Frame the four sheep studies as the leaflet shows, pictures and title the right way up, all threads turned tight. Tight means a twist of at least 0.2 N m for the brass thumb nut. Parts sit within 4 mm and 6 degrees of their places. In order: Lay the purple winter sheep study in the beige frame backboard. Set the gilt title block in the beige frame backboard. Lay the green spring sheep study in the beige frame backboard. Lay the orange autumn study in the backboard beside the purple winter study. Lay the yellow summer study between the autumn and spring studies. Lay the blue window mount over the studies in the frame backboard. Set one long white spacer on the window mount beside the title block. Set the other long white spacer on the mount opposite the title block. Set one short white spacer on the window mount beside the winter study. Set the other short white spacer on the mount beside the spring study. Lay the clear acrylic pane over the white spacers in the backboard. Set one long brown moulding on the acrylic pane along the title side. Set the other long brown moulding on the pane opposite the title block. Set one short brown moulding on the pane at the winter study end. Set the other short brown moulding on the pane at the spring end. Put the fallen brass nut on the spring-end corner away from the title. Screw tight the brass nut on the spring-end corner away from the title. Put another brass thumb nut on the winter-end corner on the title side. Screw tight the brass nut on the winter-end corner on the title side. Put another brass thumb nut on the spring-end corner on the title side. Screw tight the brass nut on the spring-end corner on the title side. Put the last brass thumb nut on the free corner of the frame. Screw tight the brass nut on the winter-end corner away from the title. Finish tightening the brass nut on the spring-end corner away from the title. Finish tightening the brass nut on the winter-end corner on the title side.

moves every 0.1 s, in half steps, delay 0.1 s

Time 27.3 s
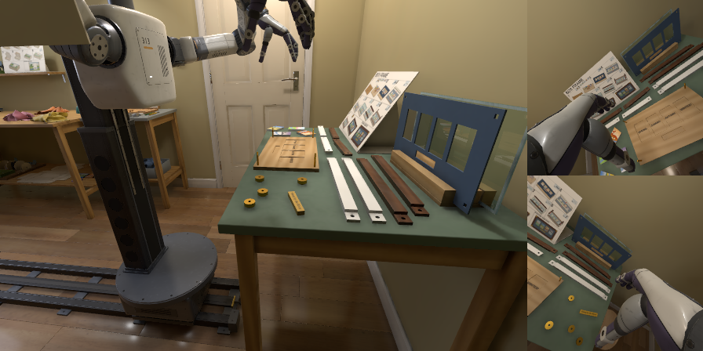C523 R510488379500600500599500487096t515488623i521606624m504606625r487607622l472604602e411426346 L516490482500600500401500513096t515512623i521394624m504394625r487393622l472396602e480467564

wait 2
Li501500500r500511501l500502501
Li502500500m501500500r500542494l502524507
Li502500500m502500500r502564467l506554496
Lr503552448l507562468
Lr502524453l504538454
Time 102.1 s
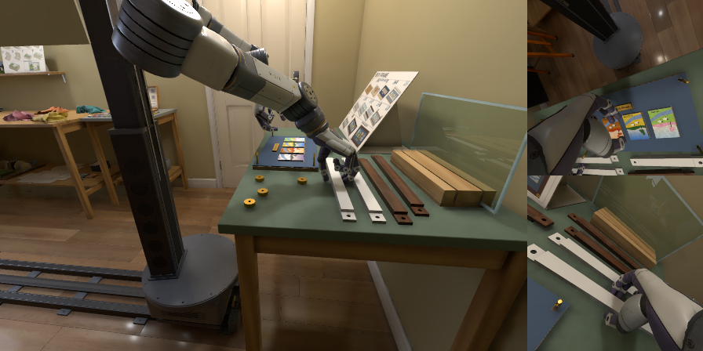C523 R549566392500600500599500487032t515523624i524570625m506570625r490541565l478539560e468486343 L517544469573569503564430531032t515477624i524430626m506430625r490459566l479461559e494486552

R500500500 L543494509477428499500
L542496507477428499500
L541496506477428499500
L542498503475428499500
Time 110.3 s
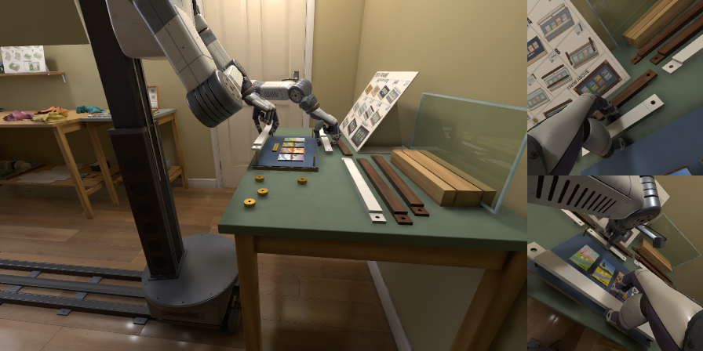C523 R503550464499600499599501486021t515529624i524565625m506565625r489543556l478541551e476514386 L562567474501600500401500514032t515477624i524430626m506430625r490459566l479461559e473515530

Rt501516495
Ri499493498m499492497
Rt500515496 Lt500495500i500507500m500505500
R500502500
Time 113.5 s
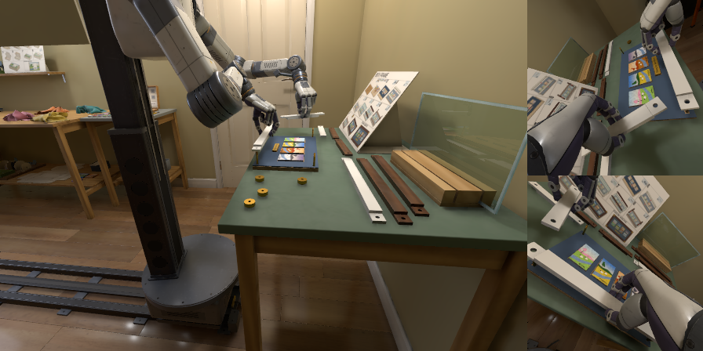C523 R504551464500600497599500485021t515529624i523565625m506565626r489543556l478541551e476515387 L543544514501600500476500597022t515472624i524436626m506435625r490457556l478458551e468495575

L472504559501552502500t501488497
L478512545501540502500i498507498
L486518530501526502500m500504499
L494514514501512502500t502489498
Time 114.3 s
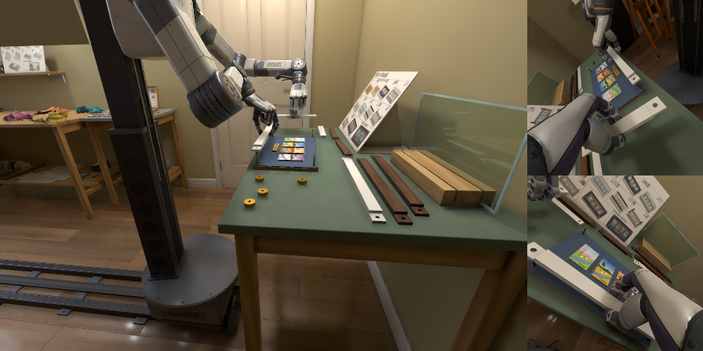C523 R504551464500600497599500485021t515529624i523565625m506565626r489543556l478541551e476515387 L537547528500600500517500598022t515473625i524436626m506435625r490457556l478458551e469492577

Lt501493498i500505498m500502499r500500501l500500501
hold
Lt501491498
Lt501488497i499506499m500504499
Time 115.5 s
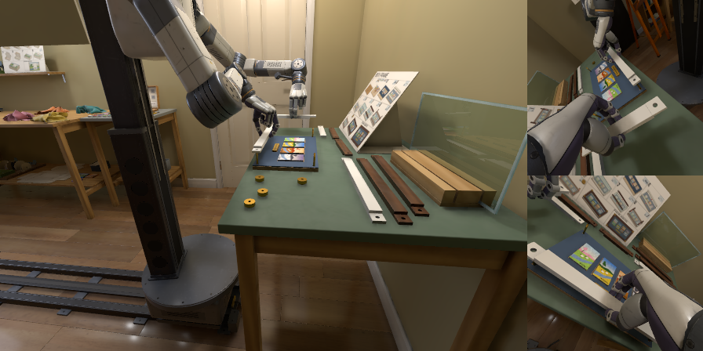C523 R504553464500600498599500485021t515529624i523565625m506565626r489543556l478541551e476515387 L537547528500600500517500598022t515472624i524436626m506435625r490457556l478458551e469492578

hold
R500500500500502500500
hold
hold
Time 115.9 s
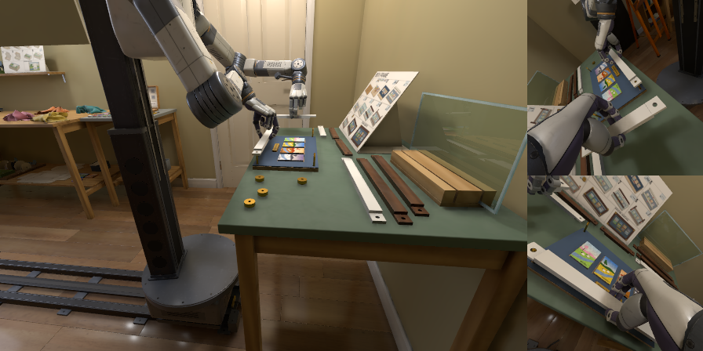C523 R504555464500600497599500484021t515529624i523565625m506565626r489543556l478541551e476515386 L537547528500600500517500598022t515472624i524436626m506435625r490457556l479458551e469492578

R500512500
R500524500
R500530500
R498528501
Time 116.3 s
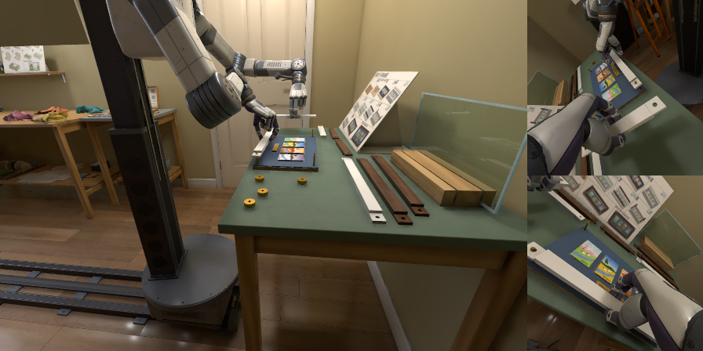C523 R504557464500600497599500484021t515529624i523565625m506565626r489543556l478541551e475515386 L537547528500600500517500598022t515472624i524436626m506435625r490457556l479458551e469492578

R497524499
R496516500 Lt500487497i499508498
R497510499
R498504501
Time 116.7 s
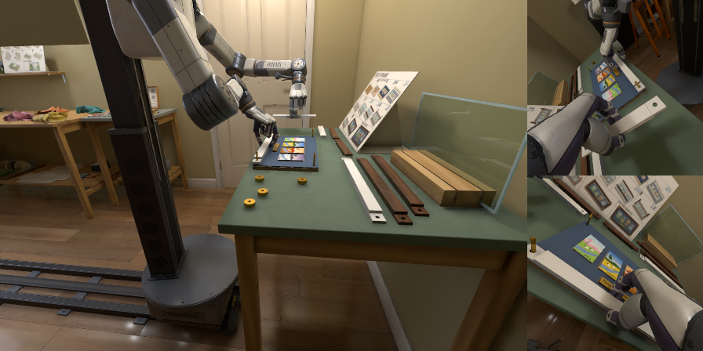C523 R503562464500600497599500484021t515529624i523565625m506565626r489543556l478541551e473516386 L537547528500600500517500598022t515472624i524436626m506435625r490457556l479458551e469492578

Rt501516495i499491497m500490496 L500500500
R498500501 Lt502489497i499506498m500504499
hold
Rt501517494 Lt502490497m500503499
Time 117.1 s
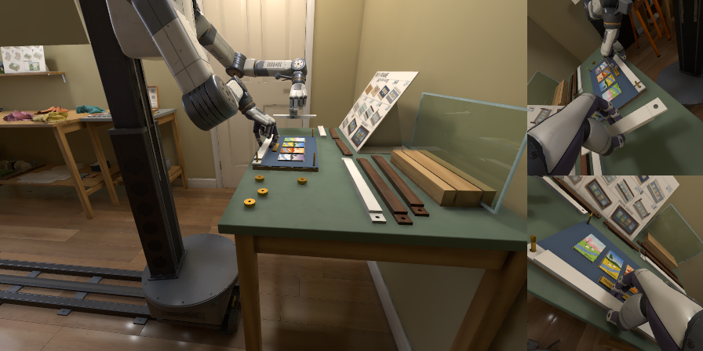C523 R503563464500600497599500484021t515529624i523565625m506565625r489543556l478541551e473516386 L537547528500600500517500598022t514472624i524437626m506435625r490457556l479458551e469492577

Rt501514496i499493498m500492497
Rt500505499i500498499m500497499 Lt501488497i499507498m500504498
Rt500499500i500501500m500501500 Lt502486497i499508498m500506498
Rt500497500i500503500m500503500 Lt502483495i498509497
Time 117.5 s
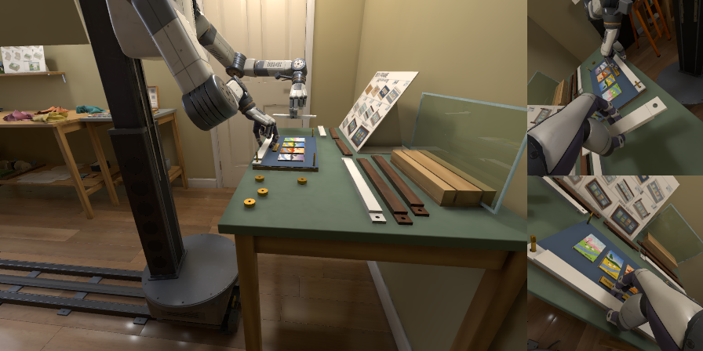C523 R503563464500600497599500484022t515529624i523566625m506566626r489543556l478541551e473516386 L537547528500600500517500598022t515472624i524436626m506435625r490457556l479458551e469492577

Rt500496500i500504500m500504500 Li498510497m500507498
Lt502484496i498509497
Ri500501500 Lt502485496m500506498
Rt500498500r500500503l500499502
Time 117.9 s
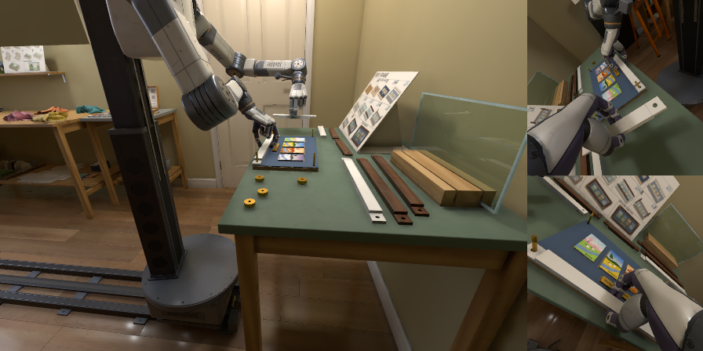C523 R503563465499600497599500484029t515526624i524570625m506570626r489543556l478541551e473516386 L537547528500600500517500598021t515472624i524436626m506435625r490457556l479458551e469492577

Rr500499504l501498505 Lt502486497i499508498
Rr501497505l500499504 Lt502487497m499505498
R500494500r500498506
R500472500r500499505l500500502e513494503 Lt502488497i499507498
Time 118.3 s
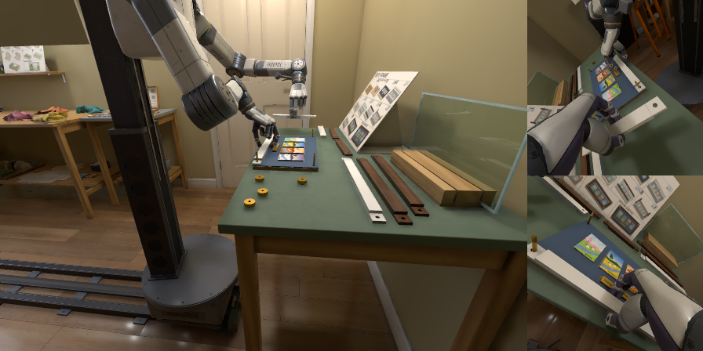C523 R503563465499600497599500484031t515524624i523570625m506570626r490541560l478540555e473516386 L537547528500600500517500598021t515472624i524436626m506435625r490457556l479458551e469492577

R501450497e519490502 Lt501489497m500504499
R508434489r500500502 Lt501490497m500503499
R519432476l501500502 Li499506498
R541454452 Lt501490498
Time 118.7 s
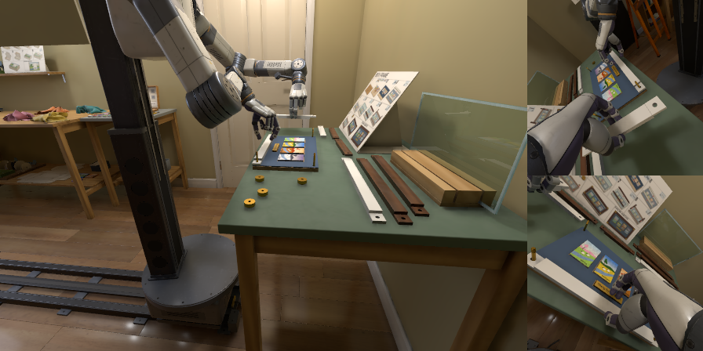C523 R504553464500600497599500484031t515524624i523570625m506570626r490540565l478540557e476515386 L537547528500600500517500598022t515472624i524436626m506435626r490457556l479458551e469492577

R558482429 Lt502488497i499507498m500504498
R567498416500498500500l500500501e506454416 Lt502485497i499508498m500506498
R569500415e504450417 Lt502485496i499509498
R570502414e497450420
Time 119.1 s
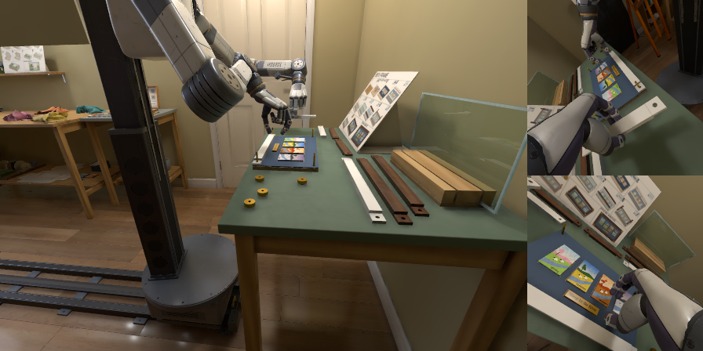C523 R514548450499600497599500484031t515524624i523570625m506570626r490540566l479540559e478508373 L537547528500600500517500598022t515472624i524436626m506435625r490457556l479458551e469492577

R570502417502500499500e492452428 Lt501487496i499509497
R570500417e491450435 L500500500t501488497i499508498m500505498
R569500415502500499500 Lt501490498i499507498m500504499
R567500416502498499500 Li499506499
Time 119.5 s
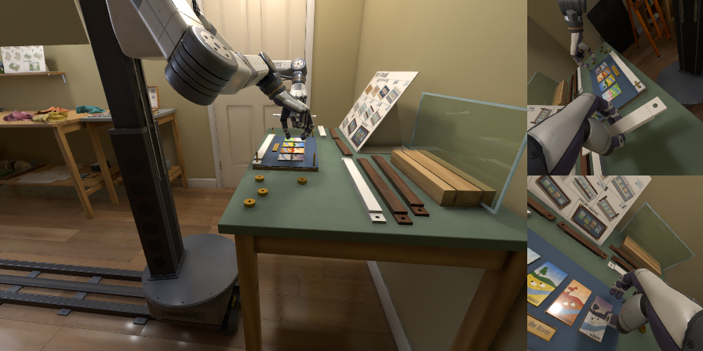C523 R529548432500600498599500485031t515524624i523570625m506570626r490540566l478539559e477497358 L537547528500600500517500598021t514472624i524437626m506435625r490457556l479458551e469492577

R567502416 Lt502490498m500503499
R569502415 Lt502491498i499505499
R568502418502500499500 Lt501493498i499505498m500502499l500500501
R568500418e498464474 Lt501495498i499504498r500501502l500501502
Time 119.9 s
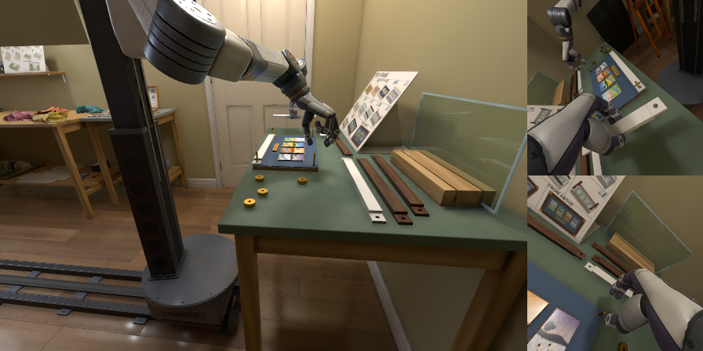C523 R544548414500600499599500486031t515524624i523570625m506570626r490540566l478539559e474488348 L537547528500600500517500598022t515472625i524436626m506435626r490457556l479458551e469492577

R568502418e502466478 Lt501495499m500501499r500501503
R564510420500498500500 Lt501492499m500502499r500501503l501501502
R555520431502498499500 Lt502487497i499507498m500504498
R536532457 Lt502481494i499510497m499508497r500500499
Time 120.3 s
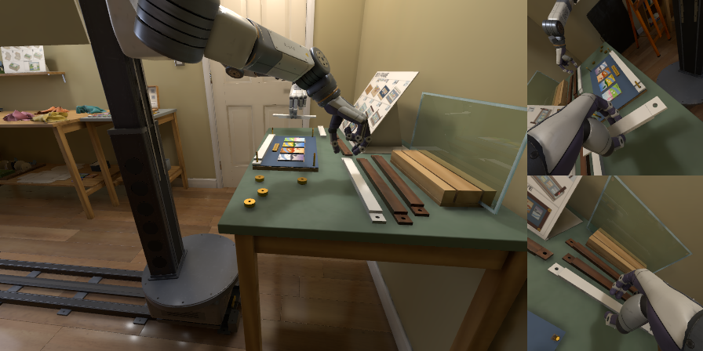C523 R558549396499600499599500487031t515524624i523570625m506570626r490540566l478539559e475482344 L537547528500600500517500598023t515473624i524436626m507435625r490458559l478459553e469492577

R515542481 Ll500499499
R503530496 Lt502483495r499499498l500499498
R499510498 Lr499499498
R500500500 Lm500507498
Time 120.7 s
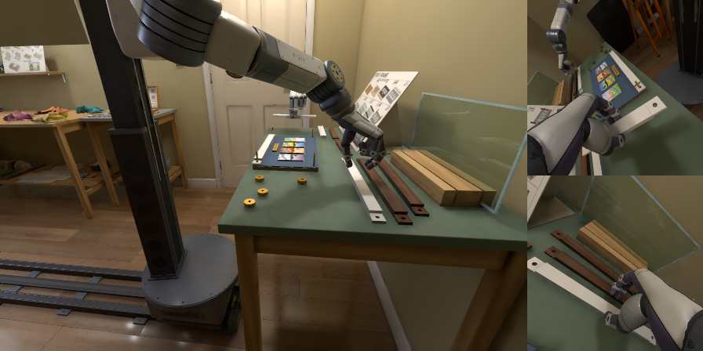C523 R563556390500600500599500487031t515524624i523570625m506570626r490540566l478539559e475483345 L537547528500600500517500598021t515472624i524436626m506435625r490458558l479459552e469492577

R500500500 Lt502484496l500500499
R500504500
R500520500
R499536503 Lt502486496i498508498m500506498r500500499
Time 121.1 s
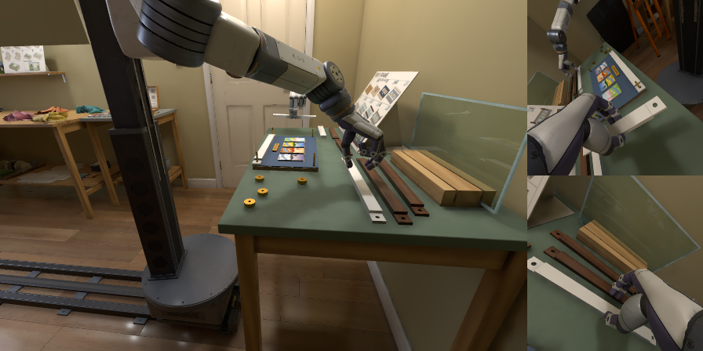C523 R563556390500600500599500487031t515524624i523570625m506570626r490540566l478539559e475483345 L537547528500600500517500598021t515472624i524436625m506435625r489457556l478458551e469492577

R499538503 Lt502487496m500505498
R500530500 Lt502488497i498507498
R497520499 Li499507498
R492514502 Lt501488497
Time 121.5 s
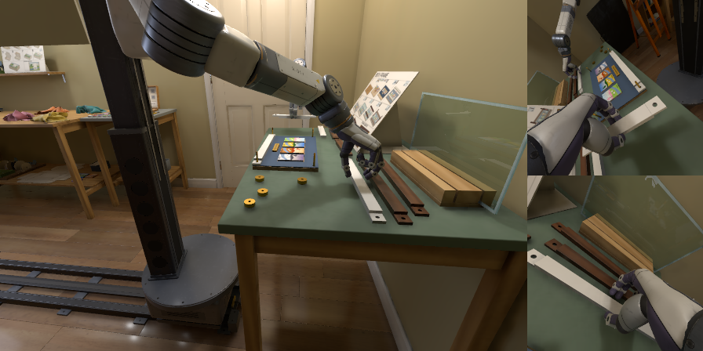C523 R563564390500600500599500487031t515524624i523570625m506570626r490540566l478539559e475487347 L537547528500600500517500598022t515472624i524436626m507435625r490457556l478458551e469492577

R489510501 Lt501487497
R489508501
R493504499
hold
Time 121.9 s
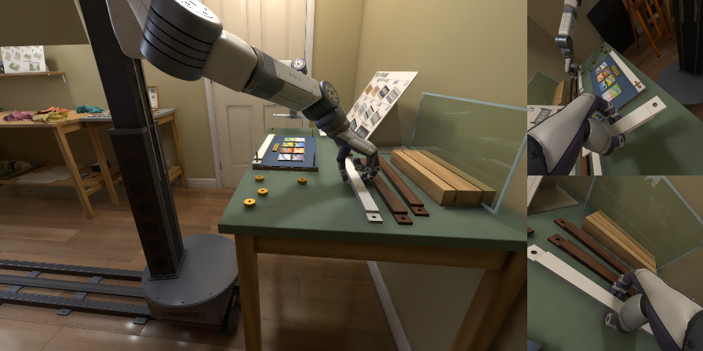C523 R561566391500600500599500487031t515524624i524570625m506571626r490540566l478539559e474488347 L537547528500600500517500598022t515472624i524436626m507435625r490457556l478458551e469492577

hold
hold
Rt500504500i500496500m500494499 Lt501488497m499504499
hold
Ri500496500
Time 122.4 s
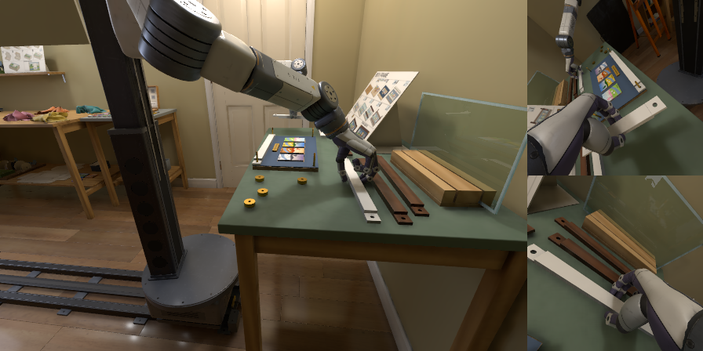C523 R561566390500600500599500487028t515525624i524568625m506568625r490540566l478539559e473488347 L537547528500600500517500598022t515472624i524436626m506435625r490457556l478458551e469492577

Rt500503500i500496500m500497500
Rt501507499m500497499
Rt502524492i499490497m500489495r500501498l501500498
Rt504537483i498483493m499482491r500500497
Rt504533486i498484494m499484493l501500497 Lt501489497i499506498
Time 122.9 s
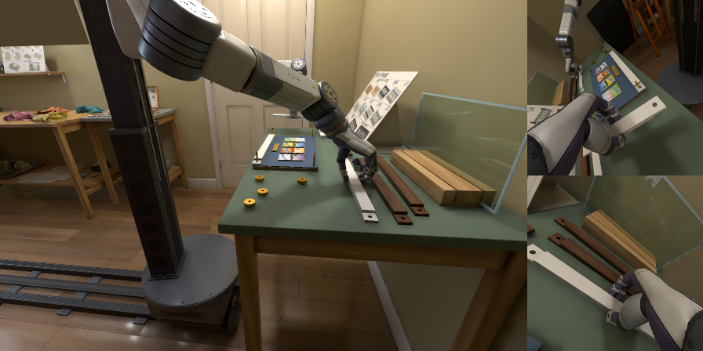C523 R561566390500600500599500487021t515529624i524565625m507565625r490540565l479540558e473488347 L537547528500600500517500598022t515472624i524436626m506435626r490457556l478458551e469492577

R500486500t503531487m499483493r500500497
R500460500t503528489i498485495m499484494r500500497l500500498 Lm500504498
R500434500t503525491i498487496m499486495l500500498 Lt501488497i499507498m500505498
R501420502t502522492i498489497m499488495r500500497l500500498e501462477 Lt501486496i499508498m500506498
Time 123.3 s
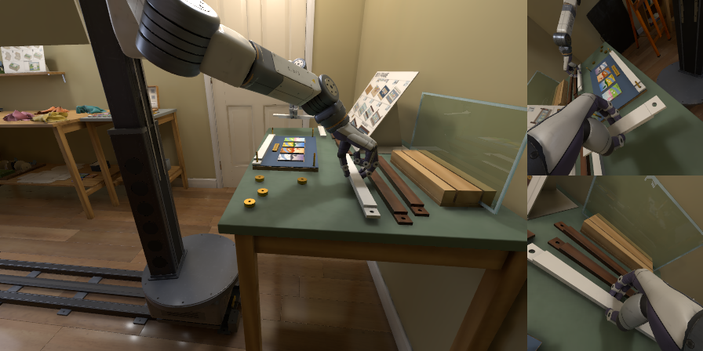C523 R561561391500600500599500487020t515530624i524565625m506565625r490540561l479540555e473486346 L537547528500600500517500598022t515472624i524436626m506435625r490457556l478458551e469492577

R497422515t502519494i498490498m500489496l500501498e507466483 Lt502485496i499509498m500506498
R491432539t501517495i498491498m500490497r500501497l500501498
R485452566t501515496i499492498m500491497l500501498
R482478591500502500500t501514496i499493498m499492497r500501498l500501498 Lt502486496i499508498
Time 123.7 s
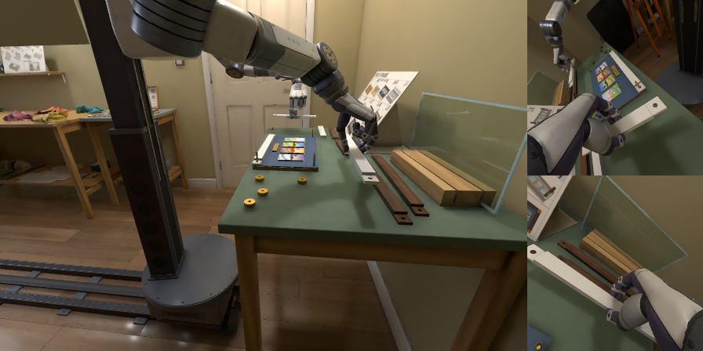C523 R560545396501600500599499487021t515529624i523565625m507565626r490540558l478541553e474480343 L537547528500600500517500598021t515472624i524436626m506435625r490457556l478458551e469492577

R478496606t501512497i500494498m499493497 Lt501487497i499507498m500505498
R476502609498502501500i499495498r500501499l500501499e537540558 Lt501488497
R476502609t501511497m500494497e538538561
R477502609500502500500t501513496r500501499e537538567 Lt502489497i499506498
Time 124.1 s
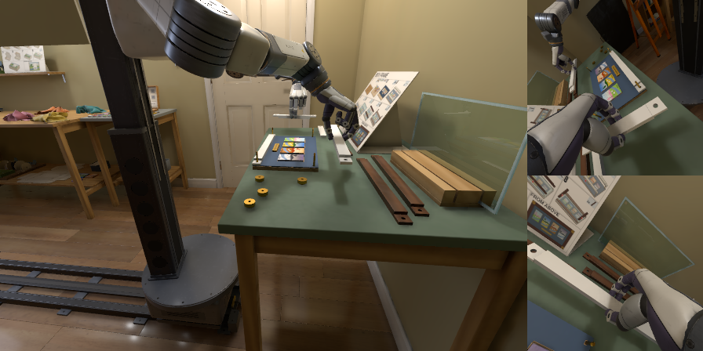C523 R555544418500600500599500485021t515528624i523565625m506564625r490541557l478542551e481487352 L537547528500600500517500598022t515472624i524436626m506435625r490457556l478458551e469492577

R476502607501502502500t501515495i499493498m500493497r499501499e533538573 Lm500504498
R475502608501502502500t501519494i499491498m500491497r499502499e531536578
R475504605500502500500t502522493i499489497m500489496e531532581 Lt501488497i499507498
R475504605500502500500t502523492m499488495r500501500e528530585 Lt501486496i498508498m499506498
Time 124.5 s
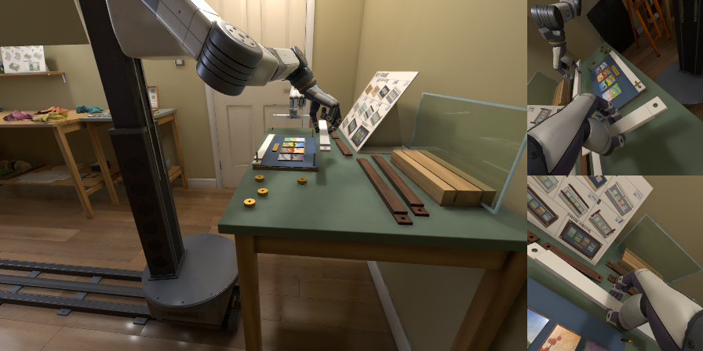C523 R550545441500600500599500484021t515529624i523565625m506565625r490543556l478542551e488495367 L537547528500600500517500598022t515472624i524436626m507435625r490457556l478458551e469492577

R481510584m499488495 Lt502484496i498509498m499507498
R490524550t501522493
R497528520
R498518505t501520494i499490497m500490496 Lt502486496m500506498
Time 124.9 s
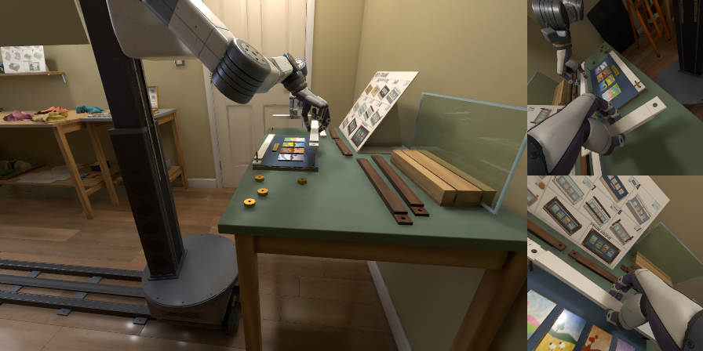C523 R547548456500600500599500483021t515529624i523565625m506564625r490543556l478542551e492501381 L537547528500600500517500598021t515472624i524436626m506435625r490457556l478458551e469492577

Rt501519494i499491497 Lt501487496i499508497m500505498
Rt501518495i499492498m500491497 Lt501489497i499507498m500504499
Rt501517495 Lt501490498i499506498
Rt501516495i499493498 Lt501489497
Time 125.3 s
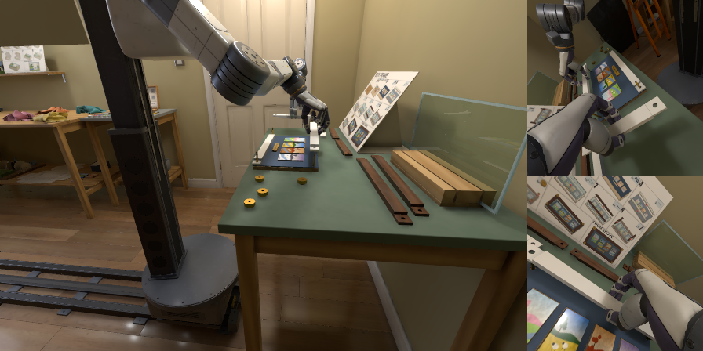C523 R547550457500600500599500483021t515529624i524565625m507565625r490543556l478542551e491502382 L537547528500600500517500598022t515472624i524436626m506435625r490457556l478458551e469492577

Rm499492497 Lt502488497i499507498m500505498
R500504500t501514496i499494498
R501514502
R499520503500498500500t501515496i499493498
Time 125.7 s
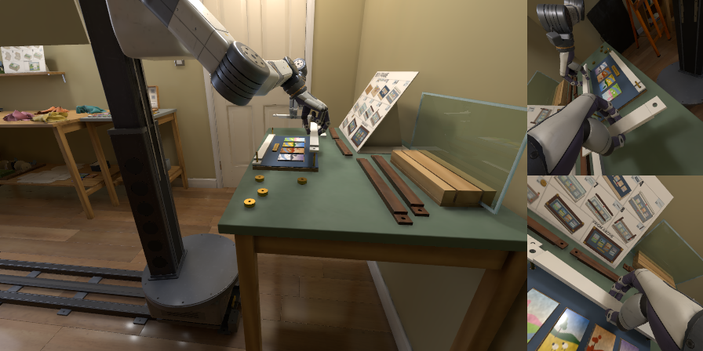C523 R547550456500600500599500483021t515529624i523565625m506565625r490543556l478542551e491502382 L537547528500600500517500598022t515472624i524436626m507435625r490457556l478458551e469492577

R498520501t501516495i499492498m500491496
R500516500t501517495
hold
hold
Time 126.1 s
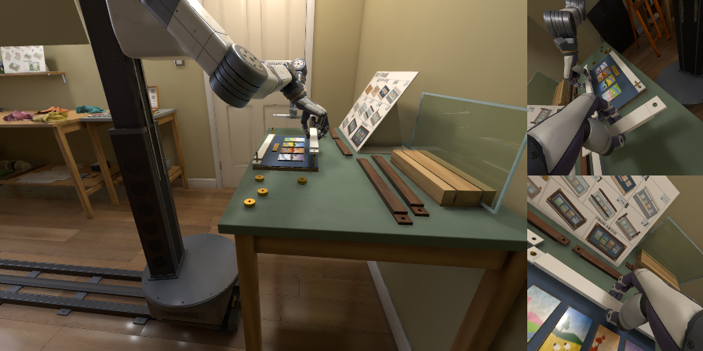C523 R547554457500600500599500484021t515529624i523565625m507564625r490543556l478542551e490503383 L537547528500600500517500598022t515472624i524436626m507435625r490457556l478458551e469492577

R500500500
hold
hold
R500510500
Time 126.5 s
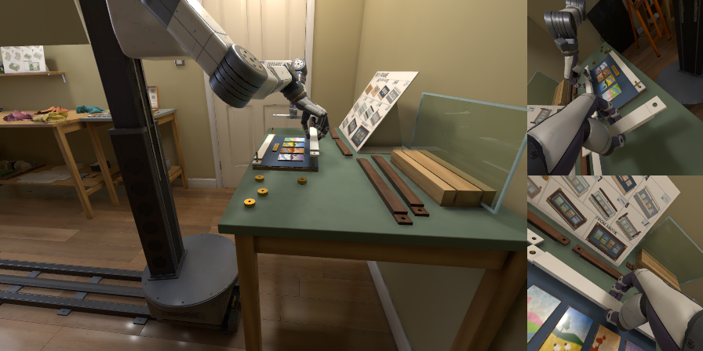C523 R547554457500600500599500484021t515529624i523565625m507564625r490543556l478542551e490503383 L537547528500600500517500598022t515472624i524436626m507435625r490457556l478458551e469492577

R500522500
R500530500502498499500
R500530500
R501524497e498500501
